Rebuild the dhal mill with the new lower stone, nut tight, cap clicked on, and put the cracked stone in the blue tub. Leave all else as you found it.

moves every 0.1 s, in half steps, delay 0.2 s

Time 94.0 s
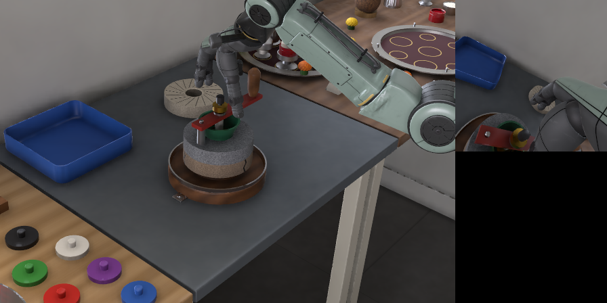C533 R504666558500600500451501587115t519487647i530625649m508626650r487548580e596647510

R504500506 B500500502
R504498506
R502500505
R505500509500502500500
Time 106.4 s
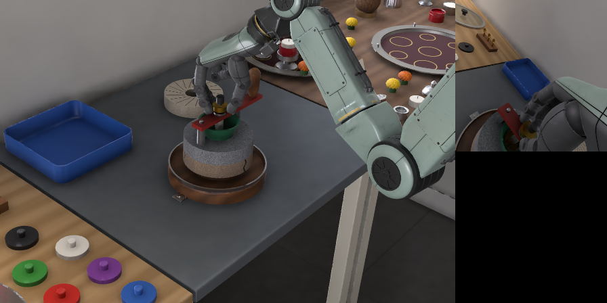C533 R505670554500600500407500536022t518533647i535574649m506574649r486552568e580660494

Rt502489501i497512501m502512501r501498508
Rt501490500i497510500m501510500r500499505
Rt500489500i498510500m501511500r500500503
Rt500489500i499510500m500511500r500500502
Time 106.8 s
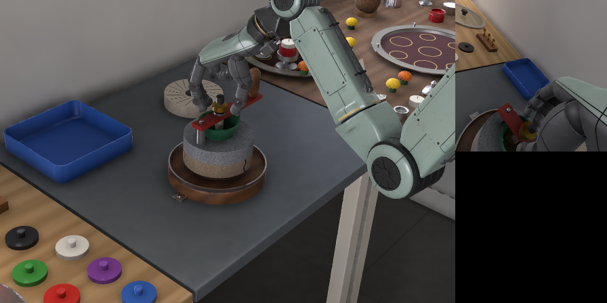C533 R505670554500600500407500536049t519522648i532590650m508590650r487549577e580660494

Rt500489500i500511500m500511500
Ri500508500
Rm500504500
hold
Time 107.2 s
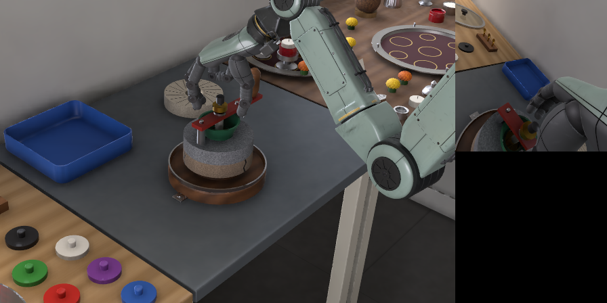C533 R505670554500600500407500536075t519509648i531603650m508603650r487548579e580660494

hold
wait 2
R492502503498500495500
R483504507496500489500
R472506513495500487500
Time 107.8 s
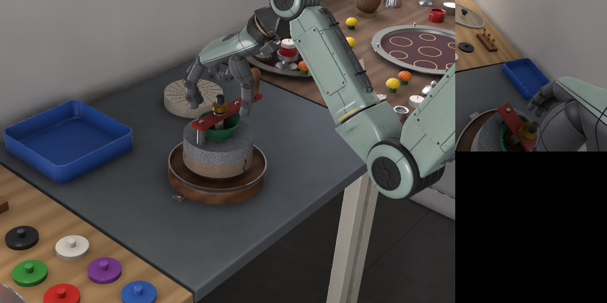C533 R505670555501600500407501536080t519507648i531606650m508605650r487548579e579659494

R465508512493500483500
R470506512494500484500
R478504509497500488500
R487502514498500495500
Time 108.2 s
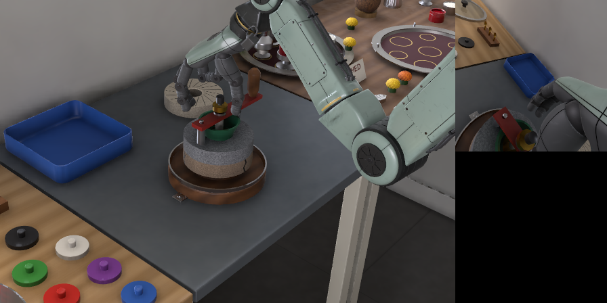C533 R499671557512599495407513535080t519507648i531606650m508605650r487548579e571654500

R493498523t500504501
R489498528500500500500t499506501
R480498528t499508501
R472500517t500511501
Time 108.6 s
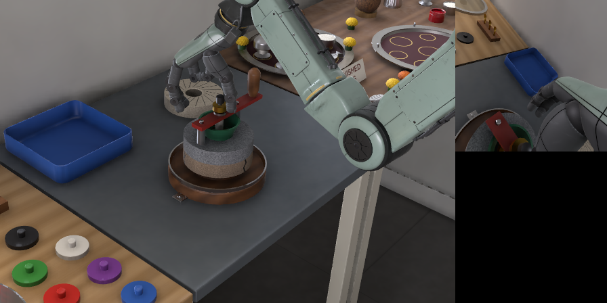C533 R497672560517598493408518535086t520500648i531606650m508605650r487548580e568651504

R470500503t502511501
R472498489t504510500
R477498480t506506500
R484500472
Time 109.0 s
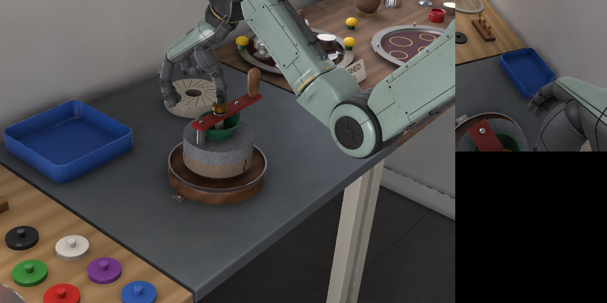C533 R491672563517598493408519535076t515510649i531606650m508605650r487548580e564648506

R495500469t507498501
R510500471t506496501
R519500474t504493500
R528502484t502491500
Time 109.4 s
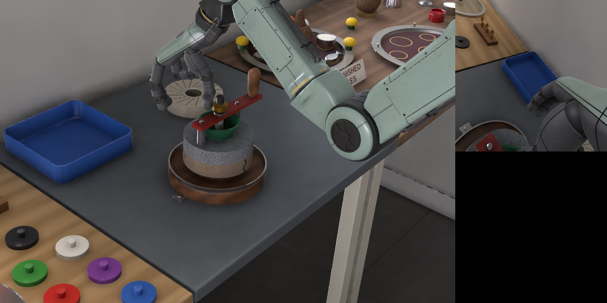C533 R489671558517598494408518535071t520515649i531606650m508605650r487548580e564650503

R531502495t499488500
R531500509t496488499
R526500519t493490499
R517500528t491493499
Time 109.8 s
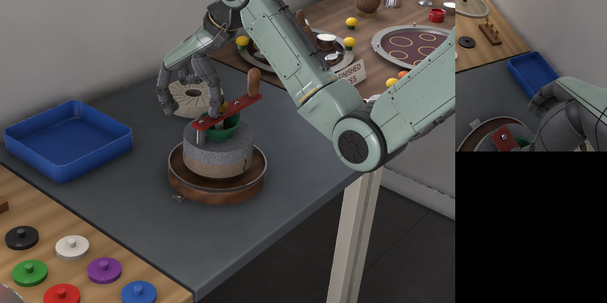C533 R493672555517598494408518535076t527510649i531606650m508605650r487548580e567652501

R507500532t490499499
R494498530t491503500
R482498527t493506500
R472498516t496507500
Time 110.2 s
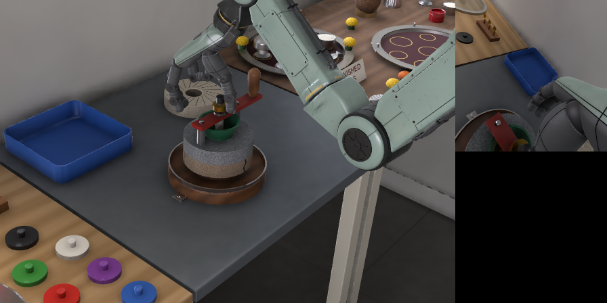C533 R497672560517598493408518535088t520499648i531606650m508605650r487548580e568651504

R470500503t500508501
R475500492t502506501
R480500481t505505501
R486498473t507502501
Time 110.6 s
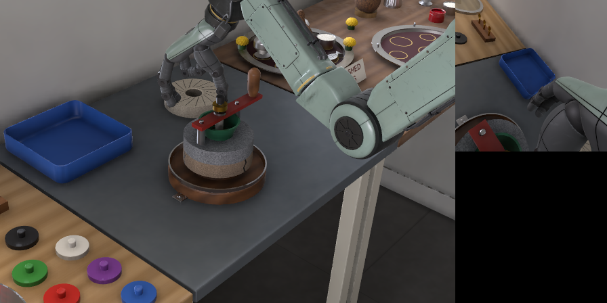C533 R491672563517598493408518535081t512506648i531606650m508605650r487548580e564648506

R496500467t509500501
R507500468t511496501
R520502472t509492500
R531502482t506489500
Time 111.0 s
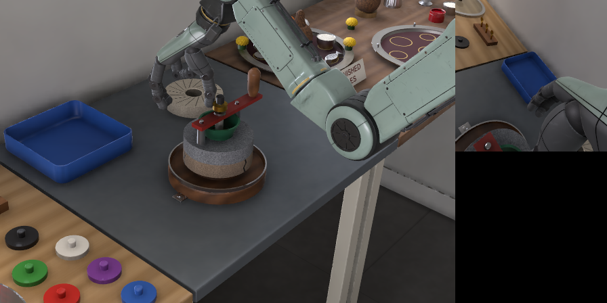C533 R489671557517598494408518534070t518516649i531606650m508605650r487548580e564650503

R536502495t502487499
R531500509t497488499
R526500519t494491499
R516500526t492494499
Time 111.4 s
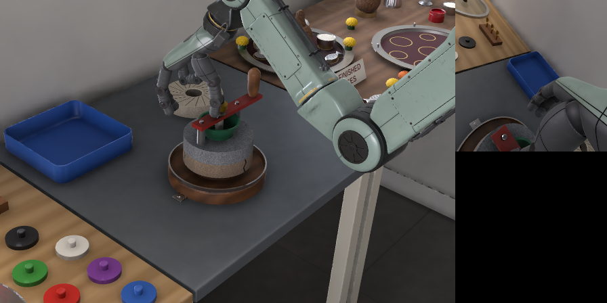C533 R494672555517598494408518535078t528508649i531606650m508605650r487548580e567652501

R508500530t491499500
R494500530t491503500
R482498527t493506500
R474498516t496509500
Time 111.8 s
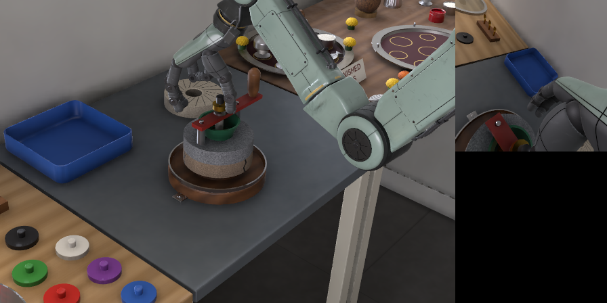C533 R496672561517598493408518535089t520497648i531606650m508605650r487548580e568651504

R471500504t499509500
R471500490t502508501
R476500482t505507501
R486498473t507505501
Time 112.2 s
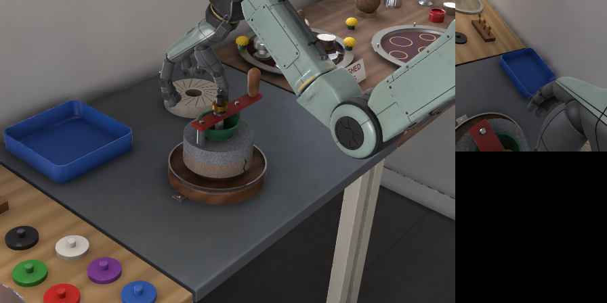C533 R491672563517598493408518535082t513504647i531606650m508605650r487548580e564648506

R496500467t509502501
R509502469t510497501
R520502472t509493501
R528502483t506490500
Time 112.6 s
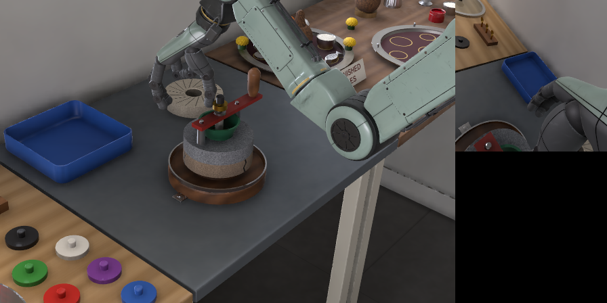C533 R489671557517598494408518535070t518516649i531606650m508605650r487548580e564650503

R534502494t502487500
R534502508t498488499
R526500519t495490499
R517500528t492494499
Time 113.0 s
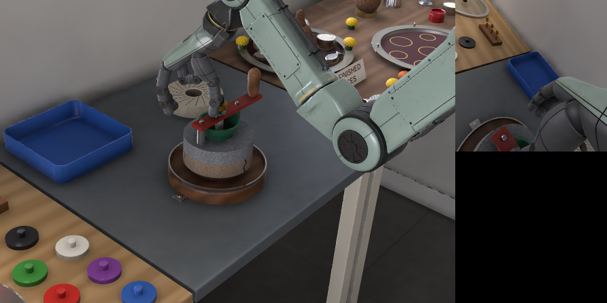C533 R494672555517598494408518535079t528507649i531606650m508605650r487548580e567652501

R507500532t490498500
R494498530t490503500
R482498527t492506500
R474500516t495508500
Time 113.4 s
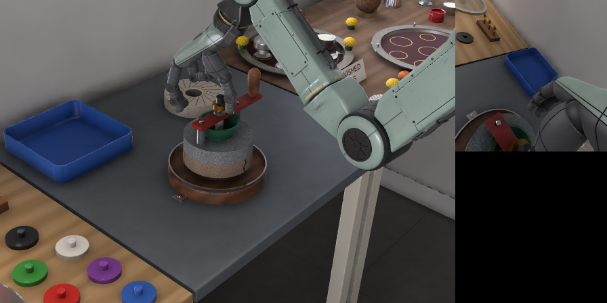C533 R497672560517598493408518535089t522497648i531606650m508605650r487548580e567651504

R470500503t499509501
R473498491t502507501
R478498481t504506501
R486500473t507504501
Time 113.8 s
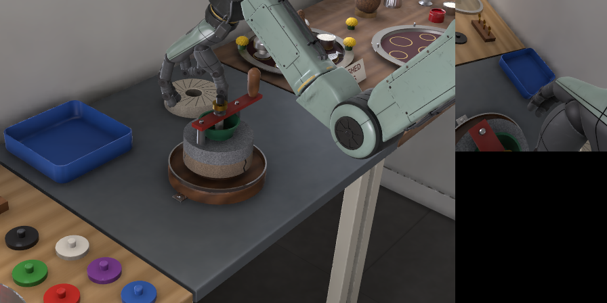C533 R491672563517598493408518535081t512505648i531606650m508605650r487548580e564648506

R495500469t509501501
R509502469t511497501
R520502472t509493500
R529502481t507490500
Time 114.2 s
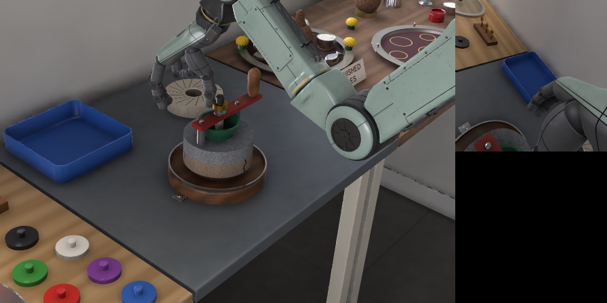C533 R488671558517598494408518534071t516515649i531606650m508605650r487548580e564650503

R534502494t502488499
R534502508t498488499
R527500518t495490499
R518500518t492494499
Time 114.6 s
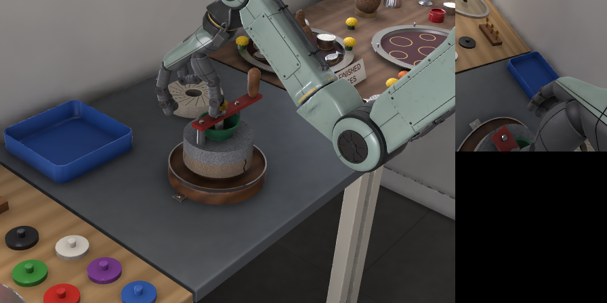C533 R494672555517598494408518535077t528509649i531606650m508605650r487548580e567652501

Rt491499500
Rt491502500
Rt492504500
Rt494506500
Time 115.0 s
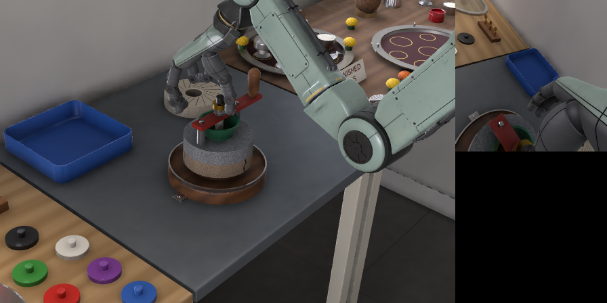C533 R497672557517598494408518535087t522499648i531606650m508605650r487548580e568652501

R501498507t496507500
R499498520t497508501
R494500526t498508501
R487500527t499509501
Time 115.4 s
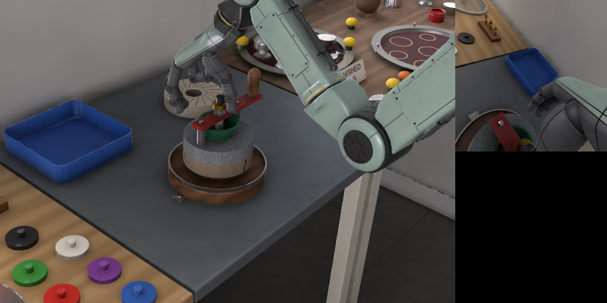C533 R497672559517598494408518535085t517501648i531606650m508605650r487548580e568652502

R479498521t502510501
R471500508t504509501
R470500497
R476500486t506503500
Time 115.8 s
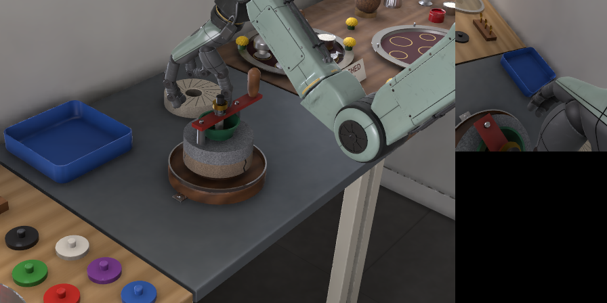C533 R494672563517598493408518535079t514507649i531606650m508605650r487548580e565649506

R482498478t506501500
R492498471t507499500
R503500470t504496500
R515502474t502494500
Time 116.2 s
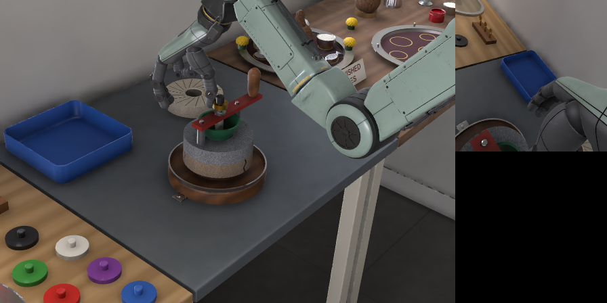C533 R488672560517598493408518535072t519514649i531606650m508605650r487548580e563649504

R524500483t500492500
R530500492t498491500
R532500502t496491499
R528500516t493493499
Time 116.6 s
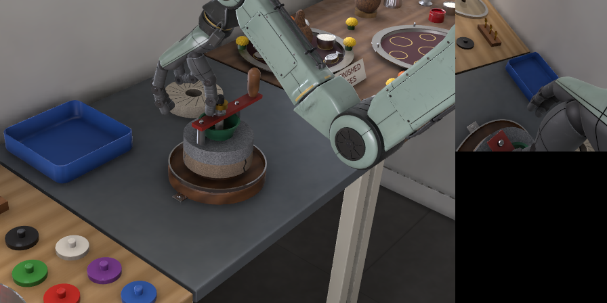C533 R491672555517598494408518535075t525512649i531606650m508605650r487548580e566652501

R519500525t492496499
R509500531t492500500
R499498530t494504500
R487498527t496506500
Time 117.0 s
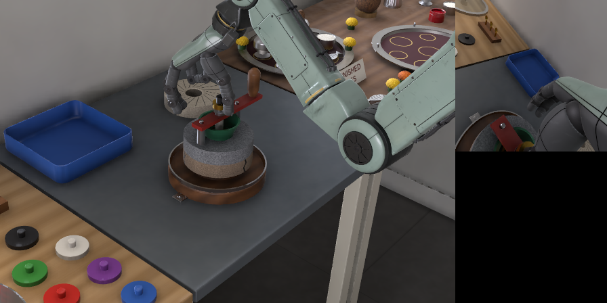C533 R497672558517598494408518535086t521500648i531606650m508605650r487548580e568652502

R477500520t499507500
R473500509t501507501
R472498498t504505501
R476500486t505504501
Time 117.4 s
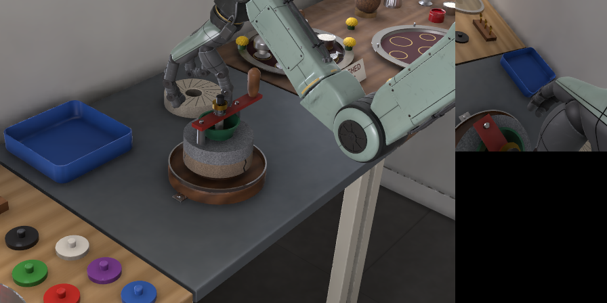C533 R493672563517598493408518535081t514506648i531606650m508605650r487548580e565649506

R483500481t506501500
R492500485t507499500
Rt506497500
Rt504495500
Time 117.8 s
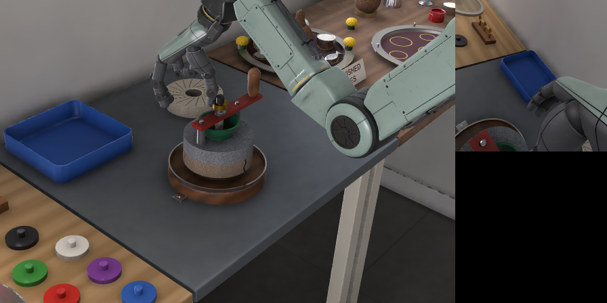C533 R488672561517598494408518535074t518512648i531606650m508605650r487548580e563648505

Rt503494500
R500500500t502493500
R495500502502504501500t501492500
R495498502501510503500t499502500i500496500m500497500
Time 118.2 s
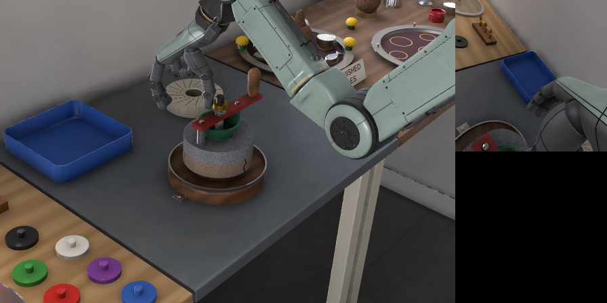C533 R488672561517598493408518535076t521510649i531606650m508605650r487548580e563648505

R505498498503520504500t498510500i500493500m500494500
R519496494505530504500t498512500i500490500m500491500
R523496489506534505500t499511500i500489500m500489500
R523496489505534503500t499509500i500489500m500489500
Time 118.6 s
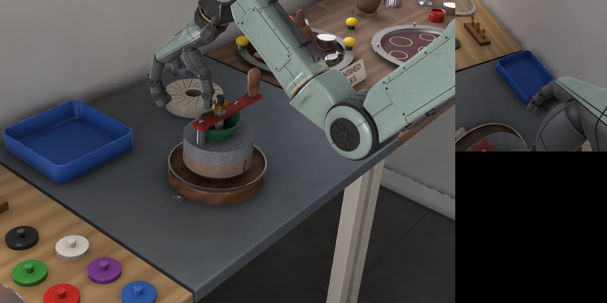C533 R488671561514599493412516545068t520514649i531601650m508601650r487548580e565650502

R525496490505532503500t500505499i500496500m500497499
R526498493505532504500t501520496i499489499m500490498r500500497
R527498491505534504500t502535489i498480496m500481494r500500496
R527496491505534503500t502539485i498476494m499477493
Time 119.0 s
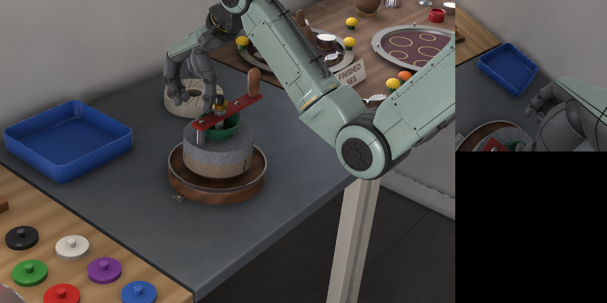C533 R494670559508600494429510570040t522530647i531589650m508590649r487548579e569655496

R525496490505532503500t498483504i501506501m500505502r500500503
R522496491505532504500
R522498491505532504500t497466509
R529502490504532502500t493474504
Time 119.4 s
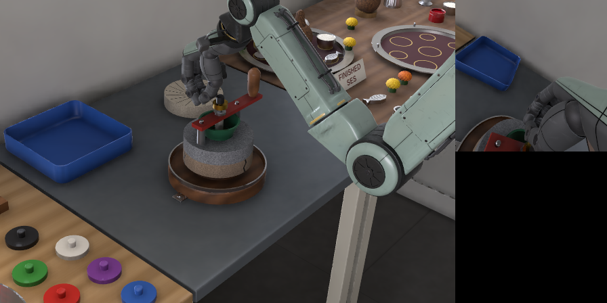C533 R498669557504600496446505584008t524551642i530578648m508578647r487548578e572658490

R527498491504530502500t493485501
R519496494504524502500t497495500
R509498495502516501500t500504500
R504500497502510501500t501507499
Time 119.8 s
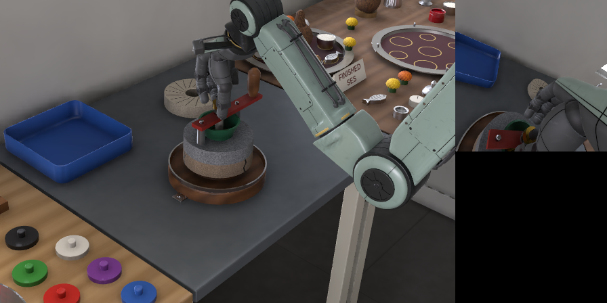C533 R504669555500600499468501595050t519518649i531587650m508588649r487548580e574660486

hold
R503500499t501503500
Rt501500500
Rt500503500i500497500m500496500
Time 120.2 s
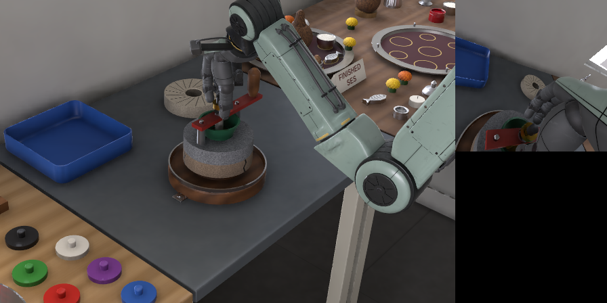C533 R504669555500600500474500597044t519524648i531587650m508588649r487548580e574660485

Rt500504500i500496500
Rt500504500m500496500
Rt500504500i500496500m500496500
Rt500504500i500496500m500496500
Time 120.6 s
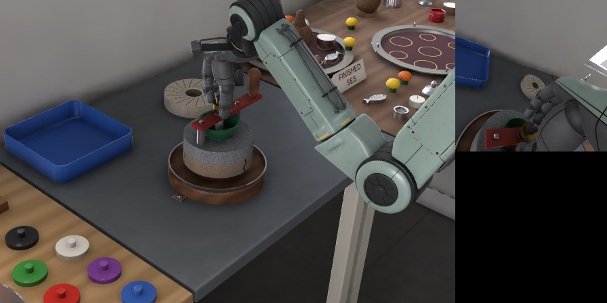C533 R504669555500600500474500597038t520527648i531584650m508584649r487548580e574660485

Ri500496500m500496500
Rt500504500i500496500m500496500
Rt500504500i500496500m500496500
Rt500504500i500496500m500496500
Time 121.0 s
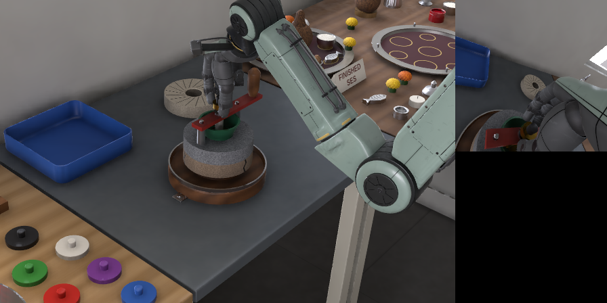C533 R505669555500600500474500597029t520531649i531579650m508580649r487548580e574660485

Rt500499500i500496500m500496500
Ri500496500m500496500
Ri500496500m500501500
Rt501516496i499496498m500496498r500500499
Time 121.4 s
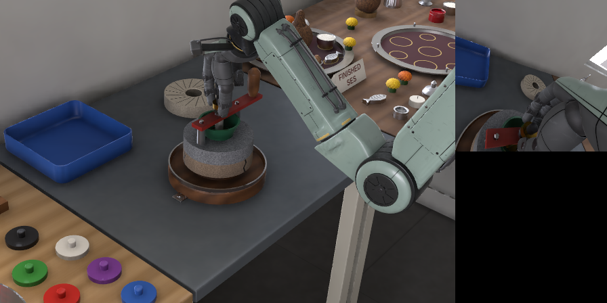C533 R505669555500600500474500597024t520531649i531574650m508575650r487548580e574660485

Rt503534489i498489496m499488495r500500496
Rt505542484i497484494m499482492
Rt505543481i497481492m499480490r500500496
Rt505543480i496479491m499479489r500500497
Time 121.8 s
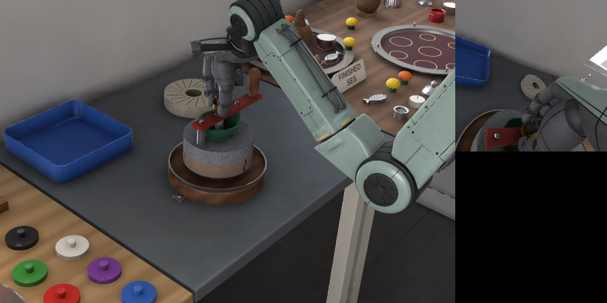C533 R504669554500600500474500597019t520536648i531573649m507574649r487549576e574660485

Rr500500497
Rm499479490r500500497
Rr500501497
hold
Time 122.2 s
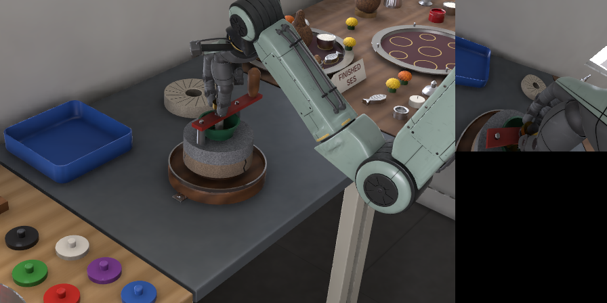C533 R504669554500600500474500596018t520536648i529573649m506574649r487549573e574660485

R501498503500486500500t504542480r500501497
R501498503500470500500
R503498504500464500500r500501497
R503496504500462500500
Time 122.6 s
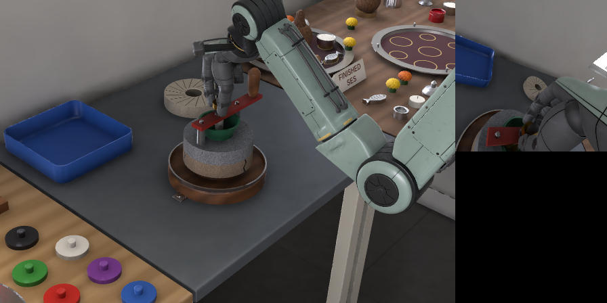C533 R504669554500600500463500593018t521536648i529573649m506574649r487550570e576661485

R501494503500462500500
R501492503500462500500t502542481r500501499
R501488503500460500500
R503484504501462503500
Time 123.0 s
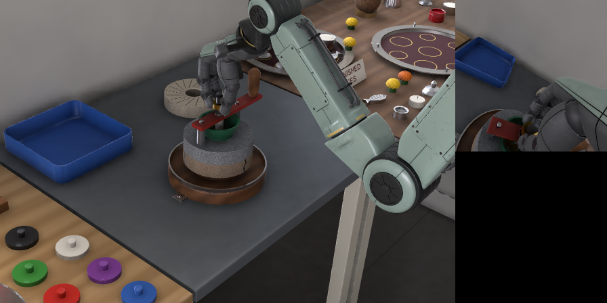C533 R504669554501600499438501579018t521536648i529573649m506574649r487551568e578661487

R503482504501474503500
R501478503
R501486503
hold
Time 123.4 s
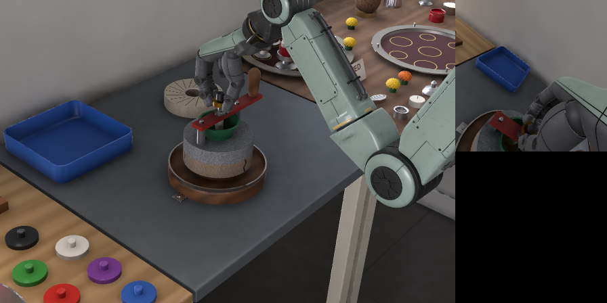C533 R504666554500600500424500565018t521536648i529573649m506574649r487551567e579661490

hold
R501486503t501542481
R501476503
R497476501
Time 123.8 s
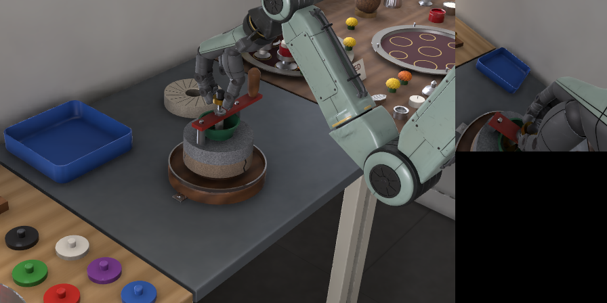C533 R504664554500600500424500565018t520536648i529573649m506574649r487551567e578660490

R495480497
R486490487t502539483i498481493m501479490
R479500479t502532487i499485494m501482491r500501499
R480510477t503531488i499486495
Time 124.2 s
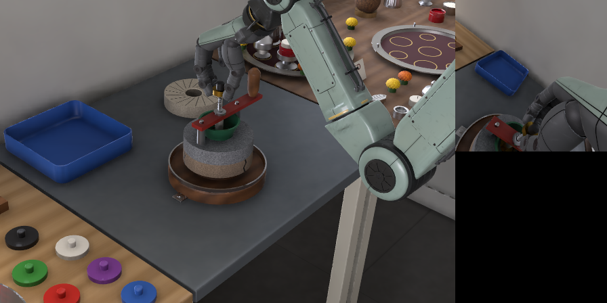C533 R502661553500600500424500566018t516537648i530572649m507576650r487551567e576659491

R483520481t505535486i498485494m500479490
R489526490t506534486
R497528496t506528490i498488496m500482491r500500501
R500526500
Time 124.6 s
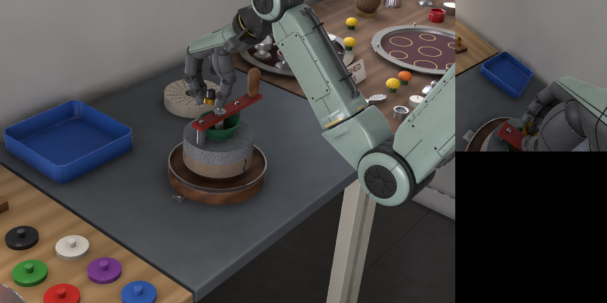C533 R499665549500600500424500565018t515537648i531572649m508576650r487552566e576660488

R500522500
R500514500
R501510498
R501506498t506529489
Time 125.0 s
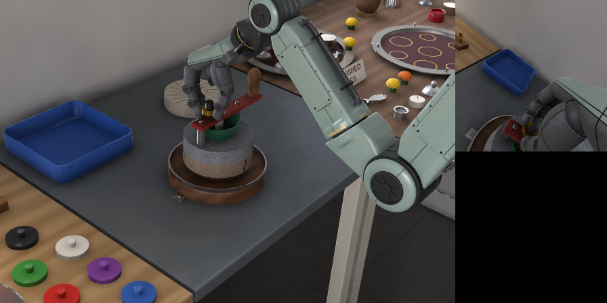C533 R499670549500600500424500565018t516536648i531572649m508576649r487552567e578661487

R500502500
hold
hold
Rt503523493i498491497m499487495
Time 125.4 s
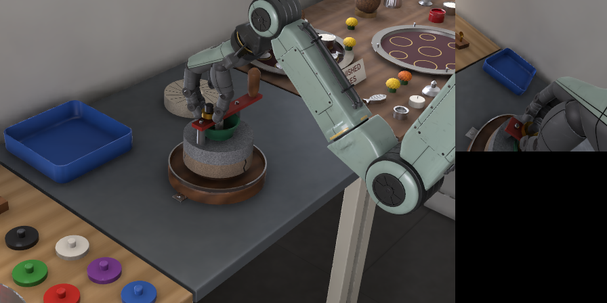C533 R499671549500600500424500565018t518536648i531572649m508576649r487552567e579662486

Rt501508498i499497499m500495498
Rt500499500i500501500m500501500
hold
Ri500501500m500501500
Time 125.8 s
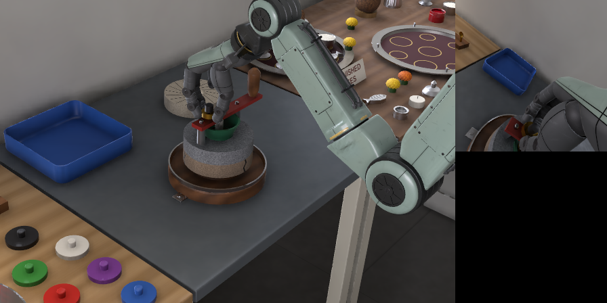C533 R499671549500600500424500565021t518535648i531573649m508576650r487552567e579662486

Rt500500499
Rt500498500i500503500m500503500
Rt501496500i500507500m500505500r500498503
Rm500505500r500498506
